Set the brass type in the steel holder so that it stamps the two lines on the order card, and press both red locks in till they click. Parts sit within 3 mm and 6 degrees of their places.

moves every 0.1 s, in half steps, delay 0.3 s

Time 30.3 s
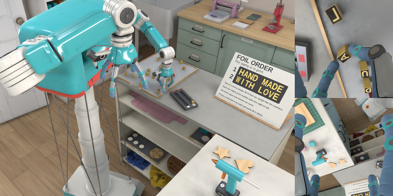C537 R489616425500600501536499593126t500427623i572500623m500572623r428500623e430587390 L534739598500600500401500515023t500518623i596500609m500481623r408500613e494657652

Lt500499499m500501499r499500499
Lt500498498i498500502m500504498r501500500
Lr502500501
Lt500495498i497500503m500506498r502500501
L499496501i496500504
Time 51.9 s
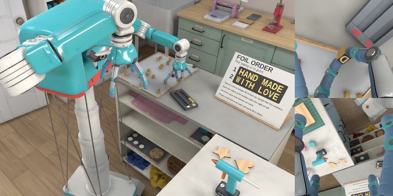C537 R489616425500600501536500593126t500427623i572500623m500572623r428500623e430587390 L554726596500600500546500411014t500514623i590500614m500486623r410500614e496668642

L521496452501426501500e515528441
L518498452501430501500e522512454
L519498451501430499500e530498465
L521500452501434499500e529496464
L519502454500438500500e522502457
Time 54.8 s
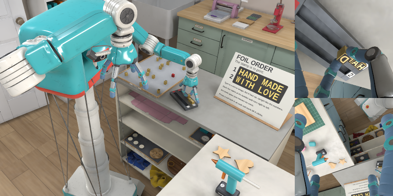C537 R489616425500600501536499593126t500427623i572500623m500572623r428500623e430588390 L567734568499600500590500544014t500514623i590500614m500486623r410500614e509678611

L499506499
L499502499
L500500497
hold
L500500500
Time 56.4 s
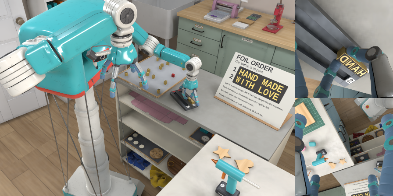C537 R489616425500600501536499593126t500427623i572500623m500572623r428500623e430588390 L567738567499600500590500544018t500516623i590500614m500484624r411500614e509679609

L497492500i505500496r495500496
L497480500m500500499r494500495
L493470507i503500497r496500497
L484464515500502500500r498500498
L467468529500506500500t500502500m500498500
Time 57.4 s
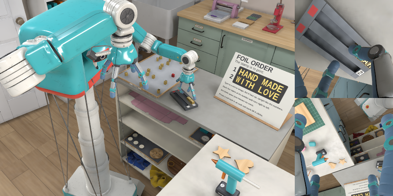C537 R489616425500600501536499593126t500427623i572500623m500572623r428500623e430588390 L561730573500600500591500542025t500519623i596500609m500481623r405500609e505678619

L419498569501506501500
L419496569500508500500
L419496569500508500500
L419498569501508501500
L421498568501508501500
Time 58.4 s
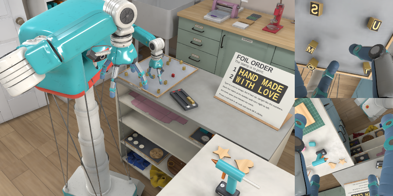C537 R489616425500600501536499593126t500427623i572500623m500572623r428500623e430588390 L517729609500600501596500529026t500520623i596500609m500480623r404500609e466664658

L448508547500506500500
L460514536500506500500
L473514523
L486512511
L496508504
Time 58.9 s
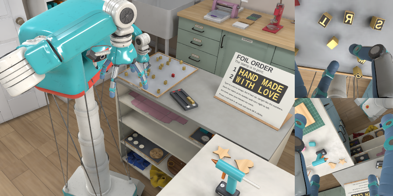C537 R489616425500600501536499593126t500427623i572500623m500572623r428500623e430588390 L498731625500600502597500523026t500520623i596500609m500480623r404500609e446649666

L499502501
hold
hold
hold
hold
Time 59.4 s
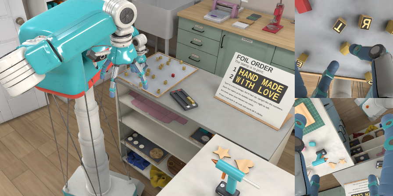C537 R489616425500600501536500593126t500427623i572500623m500572623r428500623e430588390 L495734628499600502598500522026t500520623i596500609m500480623r404500609e443647666

L501500499
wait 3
L500504497500502500500
L500512494500504500500
L501520496500504500500
L500522500
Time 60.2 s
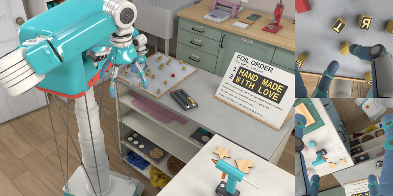C537 R489616425500600501536499593126t500427623i572500623m500572623r428500623e430588390 L495734628499600502598500522026t500520623i596500609m500480623r404500609e443648666

L500518500
L499512501t500495500m500504500
L497506500t500494500m500505500
L499502499t500494500m500505500
L500500500t500494500m500505500
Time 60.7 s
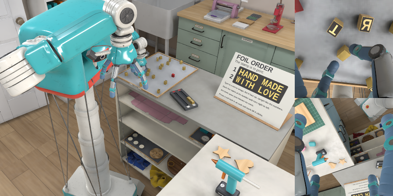C537 R489616425500600501536499593126t500427623i572500623m500572623r428500623e430588390 L495739628500600502598500519026t500520623i596500609m500480623r404500609e444652665

Lt500494500m500505500
Lt500498499m500503499
Lt500498498i498500502m500505497r503500502
Li497500503r504500504
Li496500503
L500496500i496500503m500503498r504500503
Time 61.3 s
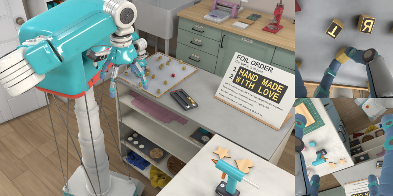C537 R489616425500600501536499593126t500427623i572500623m500572623r428500623e430588390 L495740627500600502598500520015t500512624i596500609m500484624r404500609e444652664

L500486500r502500501
L500474500t500497498i498500502
L501458499500498500500r501500501
L507448493500496500500
L526450478500494500500i499500500
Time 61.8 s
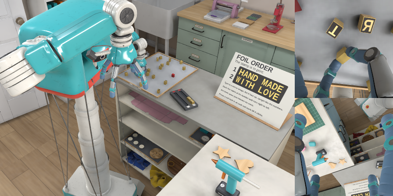C537 R489616425500600501536500593126t500427623i572500623m500572623r428500623e430588390 L495739628500600502598500520015t500513624i591500612m500485623r410500613e444652665

L549458461499494501500i501500499m500504499
L568472446497494500500
L578484437500494500500i499500500
L582494432500492500500
L582496432500492500500
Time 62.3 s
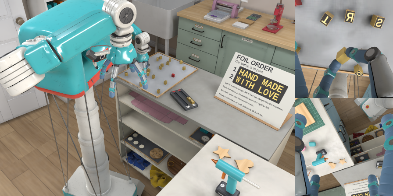C537 R489616425500600501536499593126t500427623i572500623m500572623r428500623e430588390 L501728623499600502597500523015t500513623i590500614m500485623r410500614e449650666

L581498431499492501500
L581498431499492501500
L581498431500492500500
L582498432499492499500
L581498434499492499500
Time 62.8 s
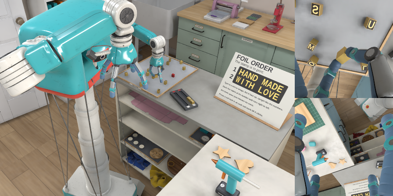C537 R489616425500600501536500593126t500427623i572500623m500572623r428500623e430588390 L523726605499600502595500530015t500513623i588500614m500485623r410500614e472666656

L581498434500492500500
L581498434500492500500
L578498434501494499500
L571502441501494499500
L558508450499494499500
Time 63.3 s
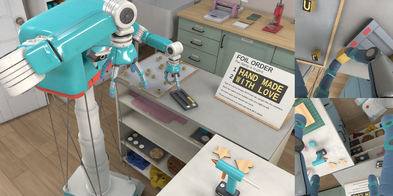C537 R489616425500600501536500593126t500427623i572500623m500572623r428500623e430588390 L545726587499600501593501538015t500513623i589500614m500485623r410500614e494674637

L540516464499494499500
L527520477
L516518488
L506512494
L500504500
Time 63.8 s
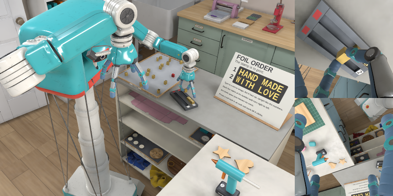C537 R489616425500600501536499593126t500427623i572500623m500572623r428500623e430588390 L563728572499600502590501543015t500513623i589500614m500485623r410500614e509675619

hold
L499498501500498500500t500498500m500505498
hold
hold
L497504500
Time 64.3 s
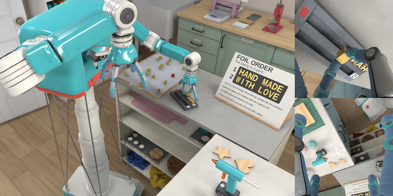C537 R489616425500600501536500593126t500427623i572500623m500572623r428500623e430588390 L566732571499600502590500544015t500513623i589500614m500485623r410500614e510675616

L497510500
L497514500
L499514499
L497514500
L499512501
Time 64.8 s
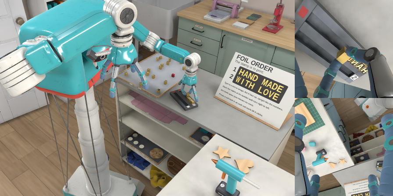C537 R489616425500600501536499593126t500427623i572500623m500572623r428500623e430588390 L566733571499600502590500544015t500514624i589500614m500485623r410500614e510675616

L499508501e493508493
L500504500
L499502499
L500500497
L500500497
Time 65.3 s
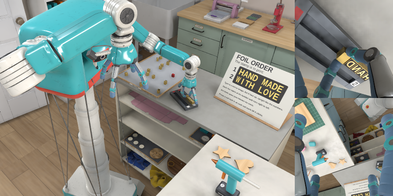C537 R489616425500600501536500593126t500427623i572500623m500572623r428500623e430588390 L566737570499600501590500544015t500514624i589500614m500485623r410500614e509677614

L500500500
hold
hold
hold
hold
